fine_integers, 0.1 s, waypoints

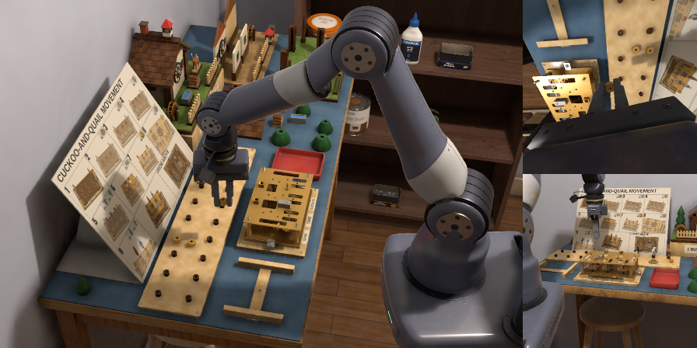R 499 -169 117, -1 0 -100, 100 0 -1, 16. Camera 461 956 1160, -3 -76 -65, -100 3 0
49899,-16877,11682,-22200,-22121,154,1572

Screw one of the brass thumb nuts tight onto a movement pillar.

46714,-16095,11783,-14735,-27624,105,0
